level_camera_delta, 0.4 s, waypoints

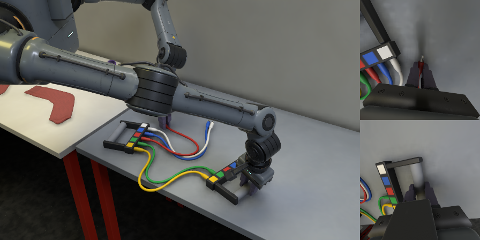R 175 766 786, -6 95 29, 62 27 -74, 27. L -87 775 1140, -4 100 5, 76 0 65, 12. Base. Camera 1589, -2 55 83, 100 4 0

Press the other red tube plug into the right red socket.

R500500500500500501473 L504434495500508500488 B500500500
